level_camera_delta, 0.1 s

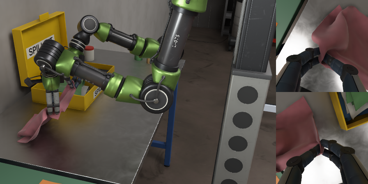R -237 546 1203, -9 100 3, 54 2 84, 0, tips 0 -6 146, 12 4 148, -12 4 147. L -274 564 1020, -1 100 0, -28 0 96, 0, tips 0 6 145, 12 -7 147, -12 -9 146. Base. Camera 713, 2 43 90, 100 -4 0

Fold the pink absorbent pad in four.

R527476495498509496500t500527483i500478488m500478488 L521474490500495499500t500475484i500520490m500520491 B500500500
